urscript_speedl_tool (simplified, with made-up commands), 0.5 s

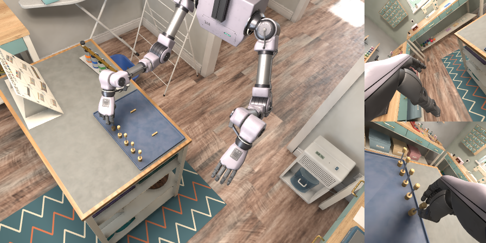R -260 1187 819, 0 100 0, -6 0 -100, 21, tips 15 29 125, 22 65 125, 5 66 125, -11 40 66, -27 37 60. L 260 1000 479, 0 100 0, 63 0 78, 96, tips 15 12 123, 26 -105 124, 5 -106 125, -16 -106 122, -40 -102 103. Base. Camera 1292, 7 82 57, 100 -9 0

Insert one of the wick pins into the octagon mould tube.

right: speedl(in_tool([0.000, 0.000, 0.000, 0.00, 0.00, 0.00]), a=5)
right: rq_move(240)
right: set_thumb([0.000, 0.009, -0.001])
right: set_index([-0.001, -0.012, 0.000])
right: set_middle([0.000, -0.014, 0.001])
right: set_ring([0.000, 0.000, 0.000])
right: set_little([0.000, 0.000, 0.000])
left: speedl(in_tool([0.000, 0.000, 0.000, 0.00, 0.00, 0.00]), a=5)
left: rq_move(0)
left: set_thumb([0.000, 0.000, 0.000])
left: set_index([0.000, 0.000, 0.000])
left: set_middle([0.000, 0.000, 0.000])
left: set_ring([0.000, 0.000, 0.000])
left: set_little([0.000, 0.000, 0.000])
set_base([0.000, 0.000, 0.000])
